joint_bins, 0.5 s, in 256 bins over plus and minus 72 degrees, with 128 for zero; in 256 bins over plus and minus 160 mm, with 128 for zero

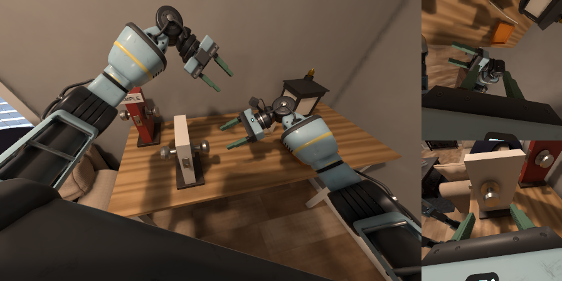R joints 78 9 -47 64 -77 84 -78, 525 52 214, -31 82 -49, 89 43 15, 77. L joints 102 25 -53 65 -74 84 75, 611 92 382, 7 -76 -65, 54 -52 66, 52. Torso joints 474. Base. Camera 145 19 577, 68 17 -71, 24 -97 0

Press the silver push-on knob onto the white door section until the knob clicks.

done
